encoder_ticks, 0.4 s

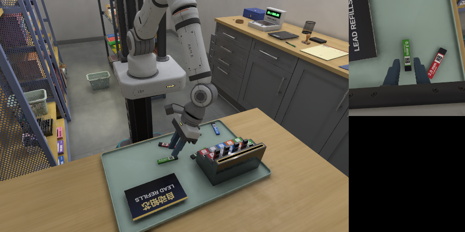R joints -7 40 105 -39 44 -50, 588 -30 916, 2 -44 -90, -100 2 -3, 26. Torso joints 552. Base. Camera 1066 -228 1460, -73 30 -61, 36 93 2
1965,2508,3247,1603,2546,1477,26,552,0,0,2048

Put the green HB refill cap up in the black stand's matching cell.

1963,2519,3239,1596,2561,1463,26,552,0,0,2048
